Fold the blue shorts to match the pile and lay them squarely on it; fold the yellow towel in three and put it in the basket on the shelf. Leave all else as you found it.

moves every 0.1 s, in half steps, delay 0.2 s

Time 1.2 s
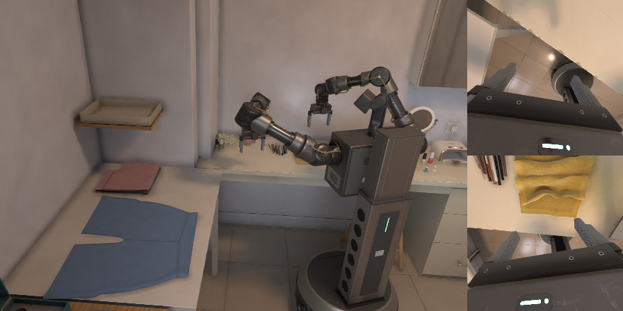C526 R627700759500600500596500528110e688616724 L530722716500600500596500527110e520647656

hold
R500498500 L500498500
R500492500e500492500 L500492500e500492500
R500482500e500482500 L500482500e500482500
R502474500e500472500 L502472500e500472500
R502466498e500466500 L502466498e500466500
R502458500e500460500 L502458498e500460500
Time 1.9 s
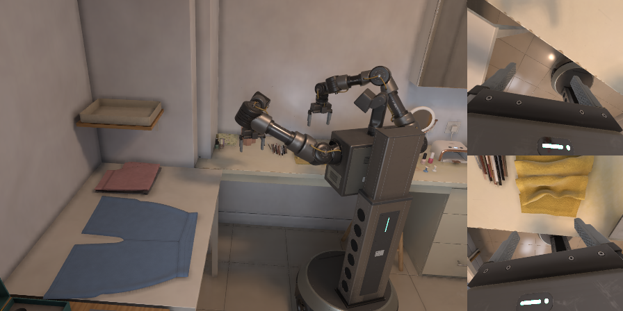C526 R627697759500600500596500528110e688612724 L530720716500600500596500527110e520644656

R500450500e500454498 L500450500e500454500
R500444500e500452496 L500444500e502450500
R500450500e500454498 L500448500e502452500
R500454500e500456500 L500454500e500456500
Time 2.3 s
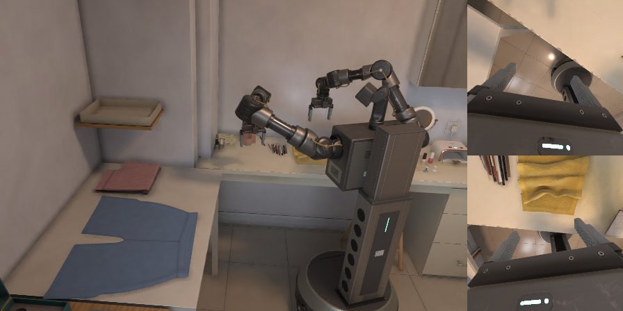C526 R627688759500600500596500528110e688603723 L530711716500600500596500527110e521635656

R500456500e500456500 L500458500e500456500
R500454500e500454500 L500456500e500456500
R502456500e500456500 L500454500e500456500
R502458498e500456500 L502456500e500458500
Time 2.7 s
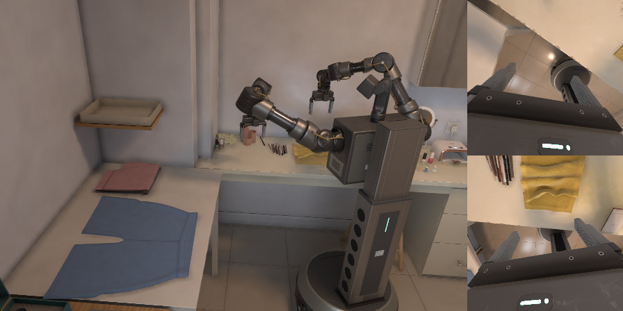C526 R627678759500600500596500528110e688594723 L530701716500600500596500527110e521626656

R500456500e500456500 L502456500e500456500
R500456500e500456502 L500458500e500456500
R500454500e500456500 L500454500e500454500
R500458500e500456500 L500456500e500456500
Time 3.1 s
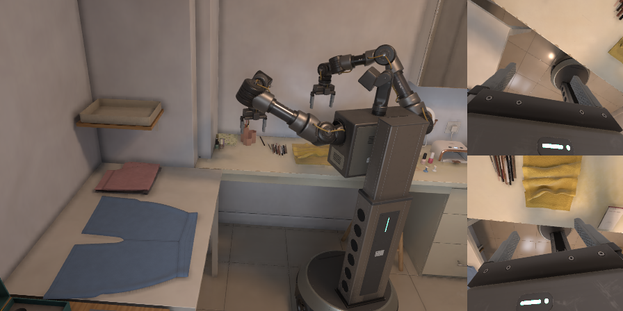C526 R627669759500600500596500528110e688585723 L530692716500600500596500527110e521617656

R500454500e500454500 L500452500e500454500
R502456500e500454502 L500456500e500454500
R502454500e500454500 L502454500e500454500
R500456500e500456500 L502458500e500456500
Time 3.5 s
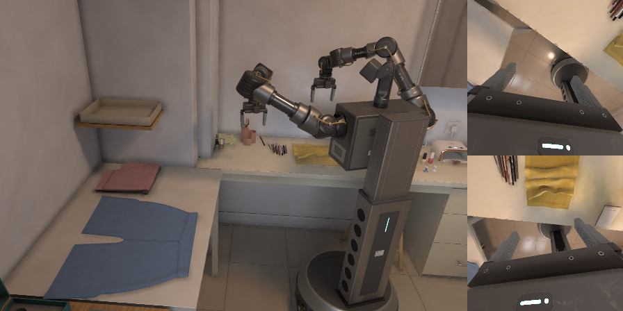C526 R627660759500600500596500528110e688576723 L530683716500600500596500527110e521607656

R500454500e500456500 L500456500e500456500
R500454500e500456500 L500454500e500456500
R500458500e500456500 L500456500e500458500
R500458500e500456500 L502458500e500458500
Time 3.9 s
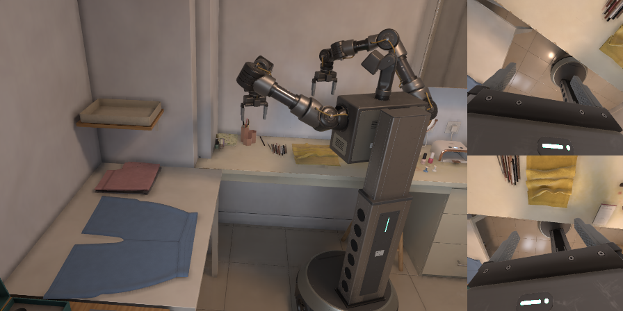C526 R627651759500600500596500528110e688567723 L530674716500600500596500527110e521598656

R502456500e500456500 L500456500e500456500
R502454500e502456500 L500454500e500456500
R502458498e500458500 L500458500e500458500
R500460498e500458500 L502458500e500458500
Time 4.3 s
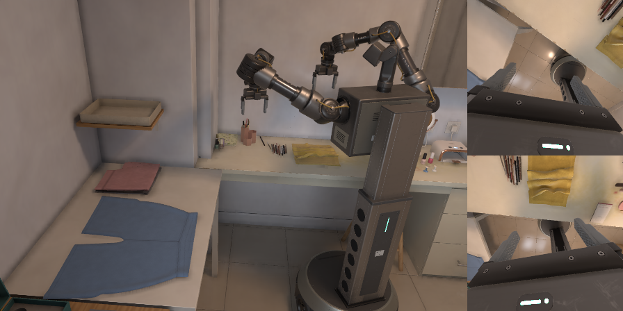C526 R627642759500600500596500528110e688558723 L530665716500600500596500527110e521589656

R500458500e500458500 L500458500e500456500
R500458500e500458500 L500458500e500458500
R500458500e500458500 L500458500e500458500
R500460500e500458502 L502460500e498460500
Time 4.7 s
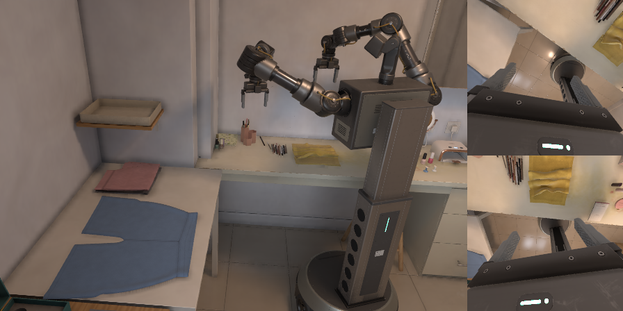C526 R627633759500600500596500528110e688549723 L530656716500600500596500527110e521581656

R502468500e500460504 L502468498e498462500
R502476500e500468504 L500476500e498470500
R500486500e500480502 L500484500e498482500
R500494500
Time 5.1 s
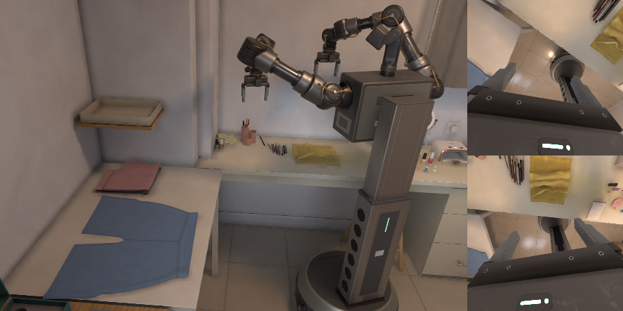C526 R627626759500600500596500528110e688541724 L530649716500600500596500527110e520573656

hold
hold
hold
hold
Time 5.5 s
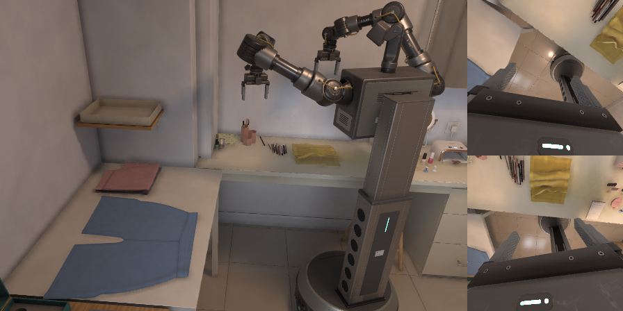C526 R627625759500600500596500528110e688541724 L530648716500600500596500527110e520573656

Re503506512
Re505512522
Re507514528
Re505516528
Re501518528
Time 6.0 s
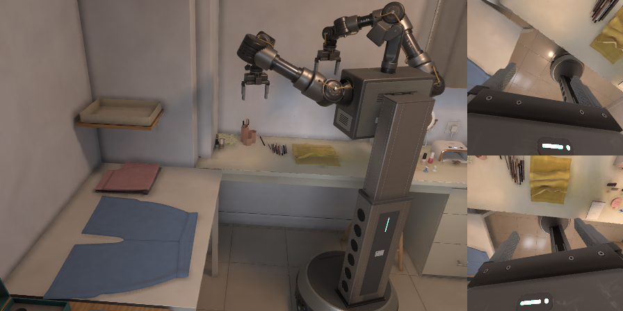C526 R627625759500600500596500528110e689542727 L530647716500600500596500527110e520573656

hold
hold
hold
hold
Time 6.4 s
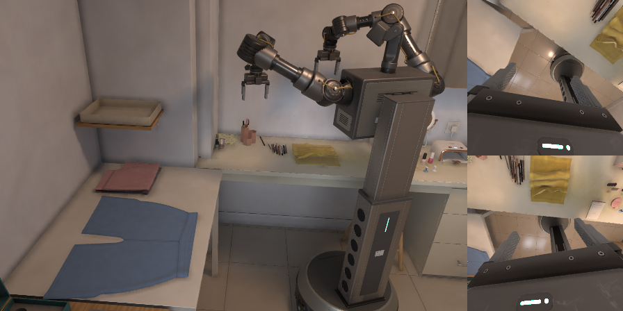C526 R627625759500600500596500528110e689545731 L530647716500600500596500527110e520573656

B500500505
B500500512
B500500521
R498498498 L498500496 B500500529
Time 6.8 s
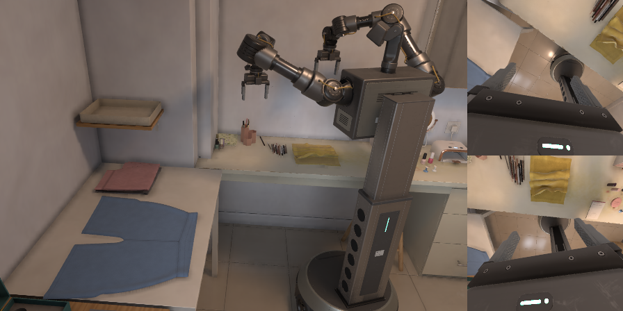C526 R626625759500600500596500528110e688545731 L530647715500600500596500528110e520573654

R496498496 B500500537
B500500544
B500500550
L500498498 B500500557
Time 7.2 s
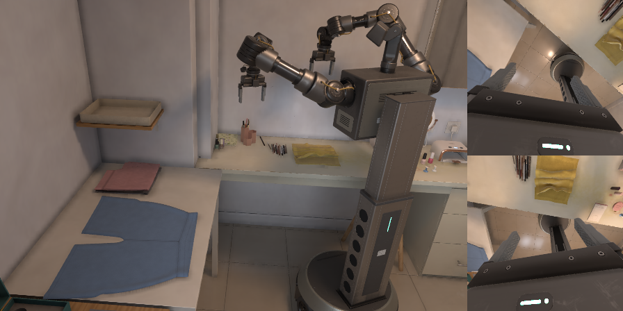C526 R616625754500600500593500537110e679545732 L524647701500600500593500537110e520573638

B500500563
B500500568
L500500498 B500500573
B500500577
